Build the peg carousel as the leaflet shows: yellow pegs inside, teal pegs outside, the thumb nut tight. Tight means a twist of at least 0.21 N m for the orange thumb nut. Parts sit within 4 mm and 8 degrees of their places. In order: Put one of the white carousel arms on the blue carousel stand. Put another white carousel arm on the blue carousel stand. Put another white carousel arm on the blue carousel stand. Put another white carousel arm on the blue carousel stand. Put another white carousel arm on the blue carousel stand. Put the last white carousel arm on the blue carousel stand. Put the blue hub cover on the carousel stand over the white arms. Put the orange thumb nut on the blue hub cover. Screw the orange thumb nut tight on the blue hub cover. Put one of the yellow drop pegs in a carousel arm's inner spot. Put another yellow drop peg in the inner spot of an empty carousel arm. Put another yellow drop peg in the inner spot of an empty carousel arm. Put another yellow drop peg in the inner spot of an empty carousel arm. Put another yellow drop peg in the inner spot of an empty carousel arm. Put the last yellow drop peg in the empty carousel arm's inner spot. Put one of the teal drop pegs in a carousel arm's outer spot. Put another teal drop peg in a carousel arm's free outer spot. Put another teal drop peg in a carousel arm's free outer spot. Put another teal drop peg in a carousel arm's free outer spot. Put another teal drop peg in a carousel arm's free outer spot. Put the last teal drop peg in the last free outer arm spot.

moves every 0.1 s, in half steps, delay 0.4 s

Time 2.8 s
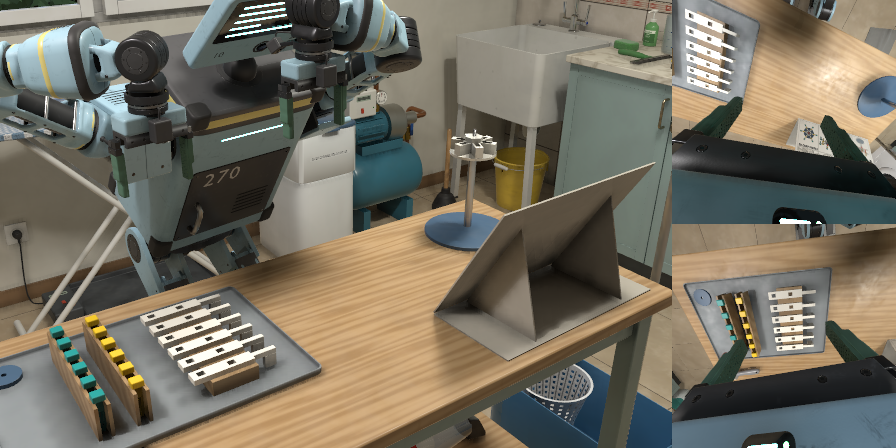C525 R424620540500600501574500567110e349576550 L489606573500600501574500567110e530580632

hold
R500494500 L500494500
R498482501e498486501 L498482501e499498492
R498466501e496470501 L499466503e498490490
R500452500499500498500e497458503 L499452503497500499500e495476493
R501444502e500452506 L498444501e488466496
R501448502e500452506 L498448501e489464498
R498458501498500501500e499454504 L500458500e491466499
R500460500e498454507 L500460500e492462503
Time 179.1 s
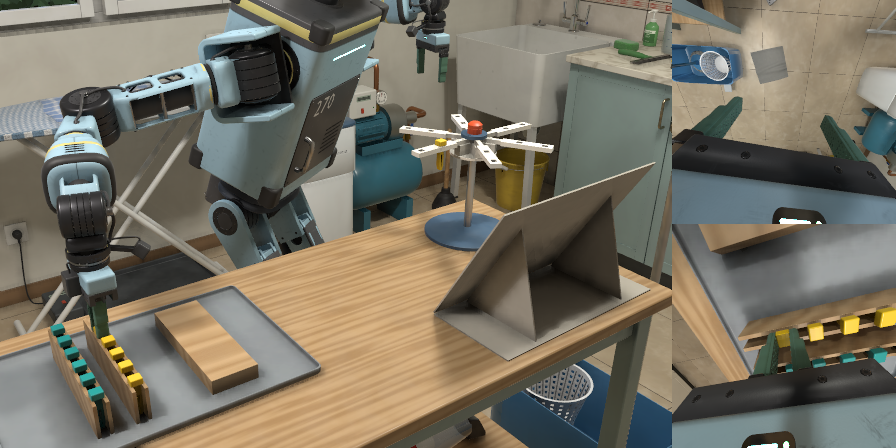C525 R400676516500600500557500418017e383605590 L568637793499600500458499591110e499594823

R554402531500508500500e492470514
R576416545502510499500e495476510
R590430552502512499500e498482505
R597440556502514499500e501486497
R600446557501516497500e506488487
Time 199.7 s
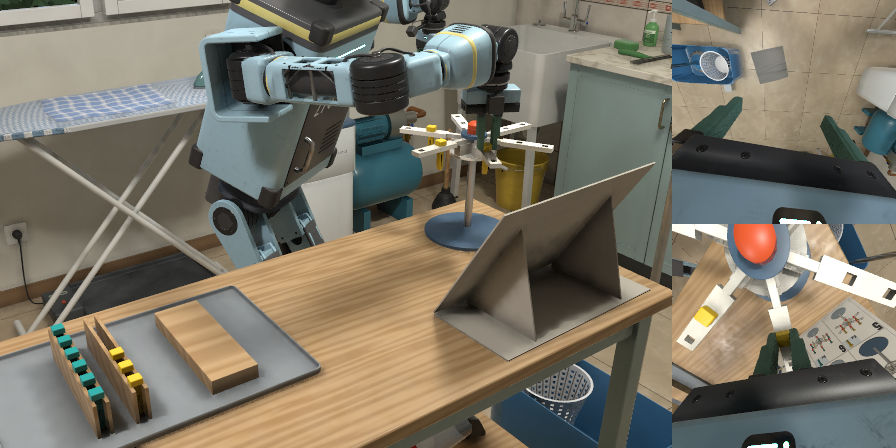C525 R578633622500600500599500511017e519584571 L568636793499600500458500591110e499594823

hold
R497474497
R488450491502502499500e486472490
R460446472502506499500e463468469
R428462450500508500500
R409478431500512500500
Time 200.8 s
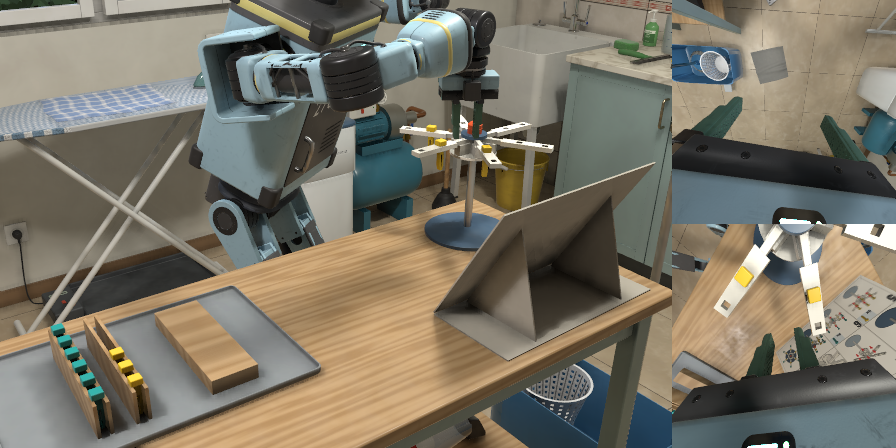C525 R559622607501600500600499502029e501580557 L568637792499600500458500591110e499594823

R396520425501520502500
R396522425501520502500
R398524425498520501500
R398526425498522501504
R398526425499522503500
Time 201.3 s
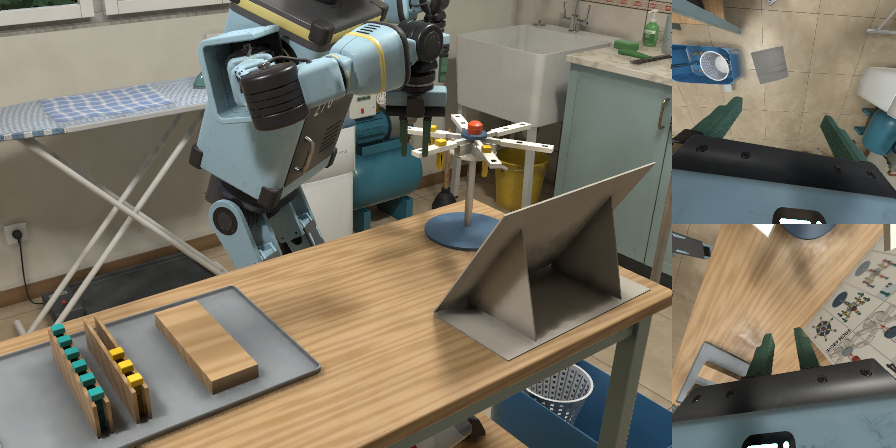C525 R529626585501600500599500484029e467584544 L568636793499600500458500591110e499594823

R398526426501522502500
R400526426500522500500
R398526425498522501500e383524552
R398524425499522503500
R398524426501522502500
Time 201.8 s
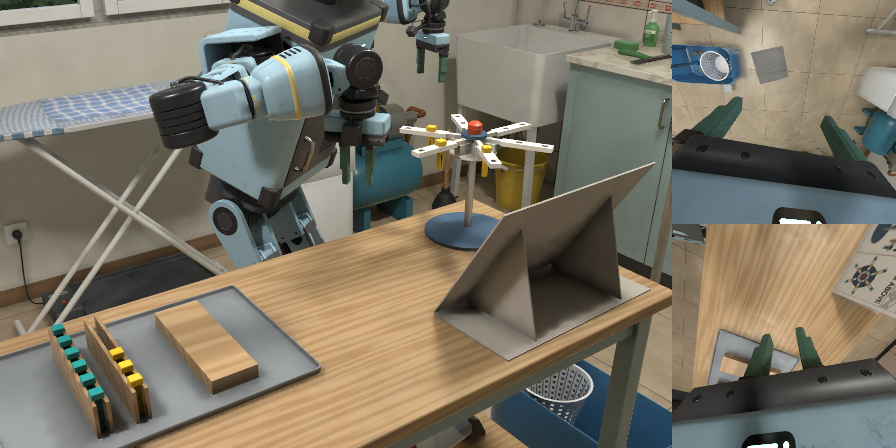C525 R504632567500600500594500466033e430592548 L568636793499600500458500591110e499594823

R398526425498522501503
R398526425498522501500e429512562
R398524426498522501496e444512557
R398526425498522501500e458508547
R398526425501520502500e466506540
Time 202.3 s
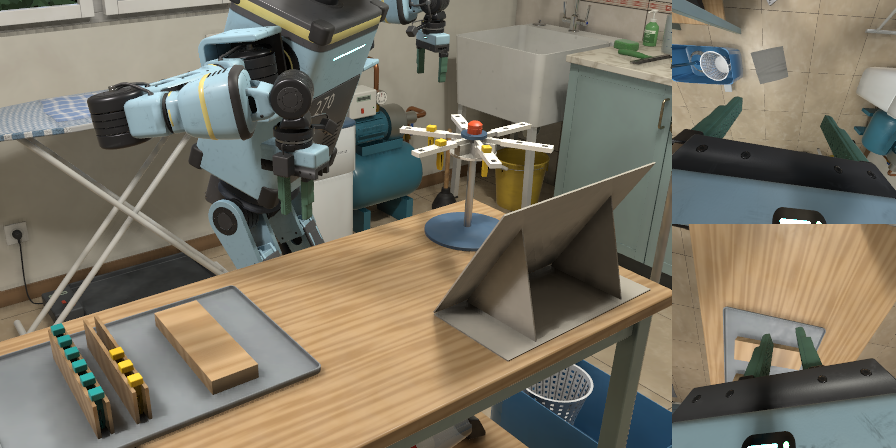C525 R474640544500600500584500446036e402596564 L568636793499600500458500591110e499594823

R398524426500520500500e477502530
R398526426498518501500e483504523
R400524424498518501500e491502512
R400528424498518501500e496502506
R400532426498516501500e504504494
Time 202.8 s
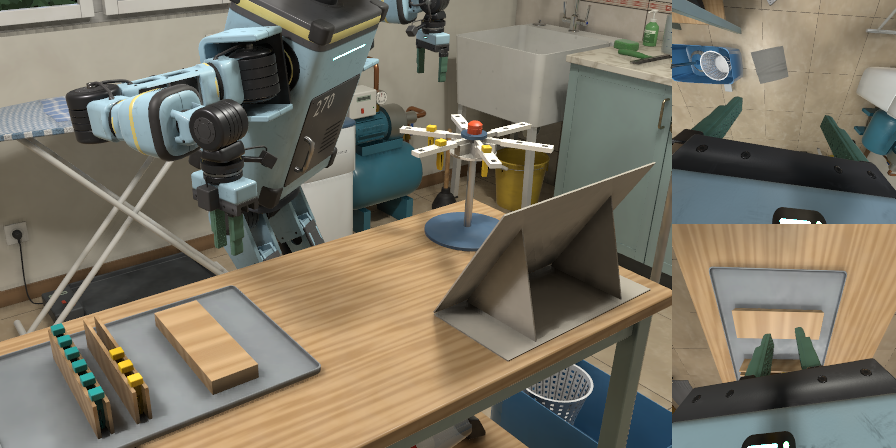C525 R449647526500600501573500432031e391599577 L568637793499600500458499591110e499594823

R405540428498514501500e512508485
R414552434501512502500
R437562451498510501500
R460570468498508501500
R483558483
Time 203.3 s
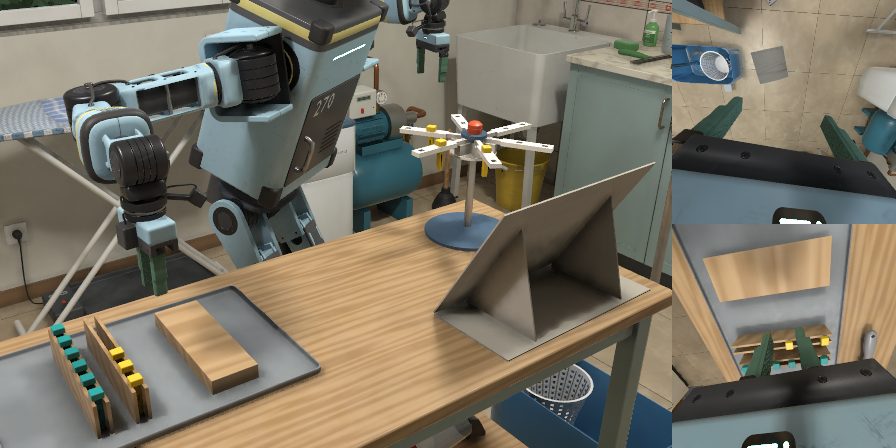C525 R422655507500600500562500421031e390600577 L568637793499600500458499591110e499594823

R497540492e507512491
R504522499e502512499
R502510499
hold
hold
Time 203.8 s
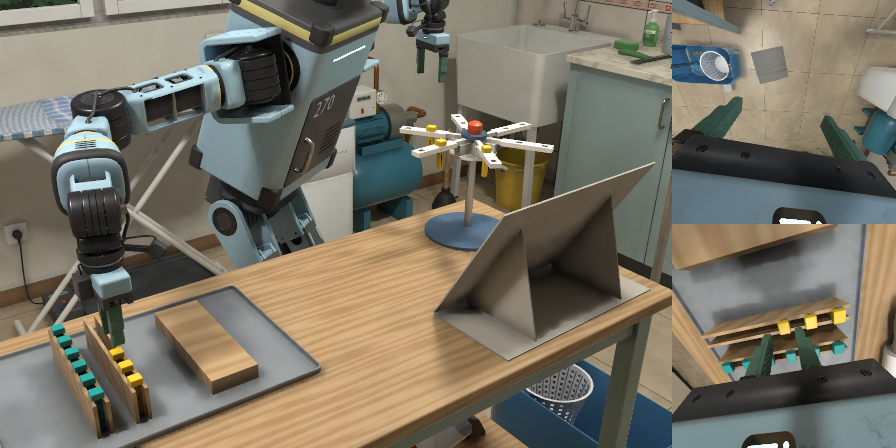C525 R412670499500600501557500418031e394602573 L568636793499600500458500591110e499594823

hold
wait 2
R500508500500502500500
R498518501
R500520500
R500518500
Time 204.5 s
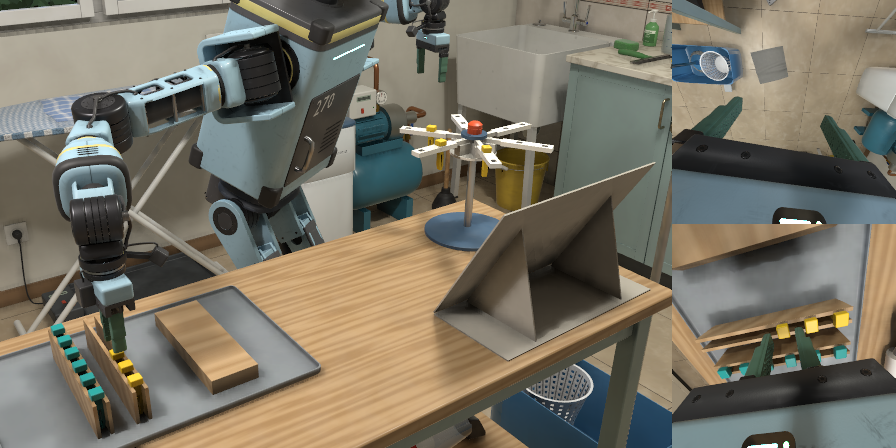C525 R412671499500600500557500418031e394603573 L568636793499600500458500591110e499594823

R500514500
R500512500
R500508500
hold
hold
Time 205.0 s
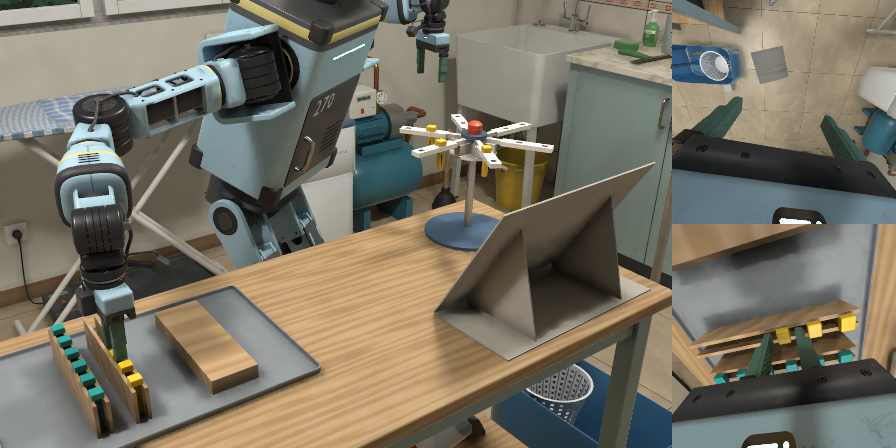C525 R412676499500600500557500418031e394604572 L568636793499600500458500591110e499594823

R500500500500500500478
hold
R500502500
hold
hold
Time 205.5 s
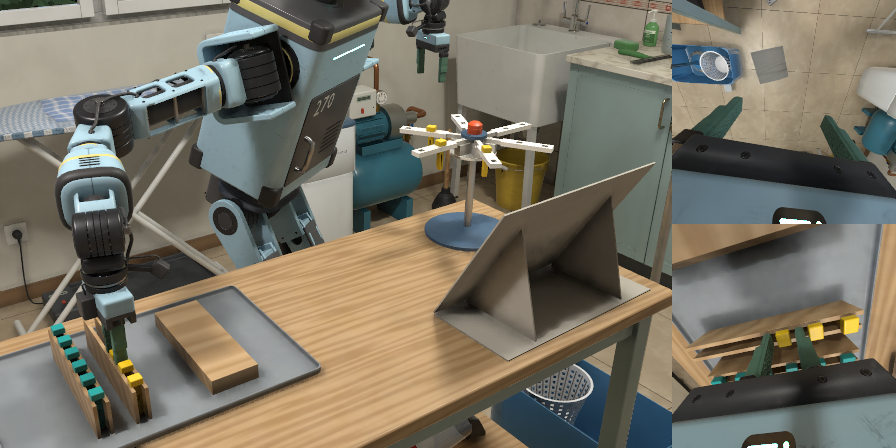C525 R412677499500600500557500418023e395604572 L568636793499600500458500591110e499594823

hold
R500474500
R500444500e492490507
R501416504e489484510
R508398510500498500500e487476511
R532396529500494500500e483480519
R557408551500492500500
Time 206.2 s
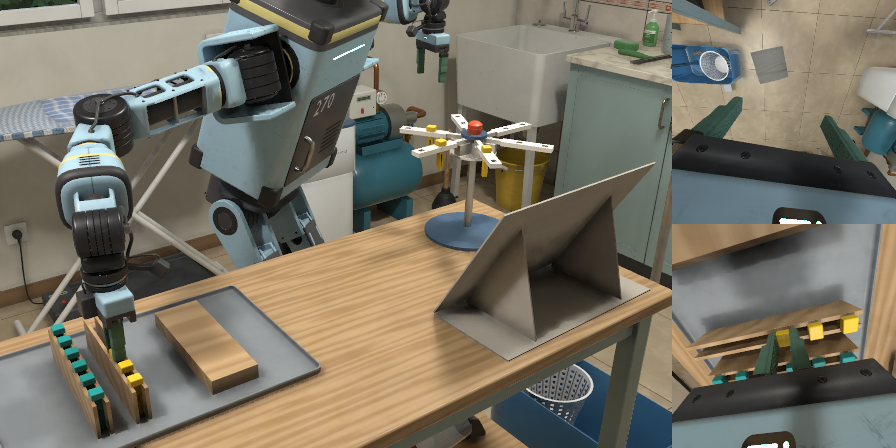C525 R412671499500600500557500418017e394603573 L568636792499600500458499591110e499594823

R574428569500490500500
R587444579502488499500e484494521
R592458583502486499500e491498512
R592462583502484499500e493478509
R594466587502484499500
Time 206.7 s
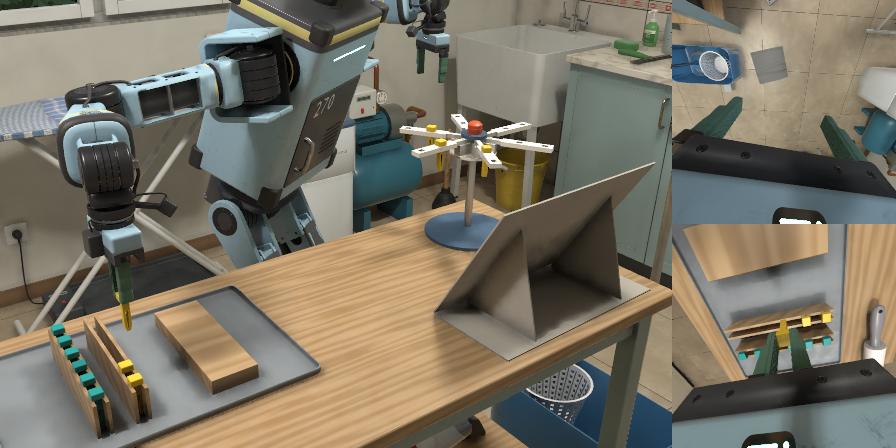C525 R423647509500600499561499421017e389597579 L568636793499600500458499591110e499594823

R594464587502484499500e505470492
R596464586502484499500e511470483
R596466586504482499500e521478471
R596466588504480499500e530490459
R596466586502480499500e540480451
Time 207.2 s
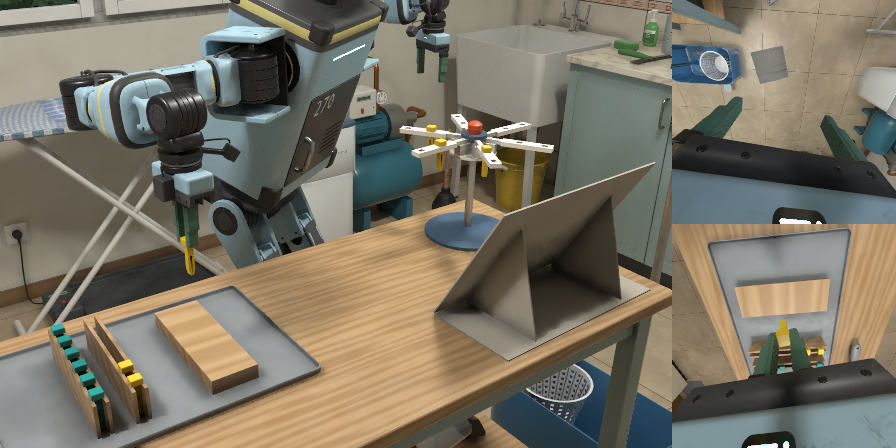C525 R444637529500600499570499429017e387592581 L568636793499600500458499591110e499594823

R596466586502482499500e555482440
R596466588504482499500e573500426
R596464588502480499500
R594466587502480499500
R594466589502478499500
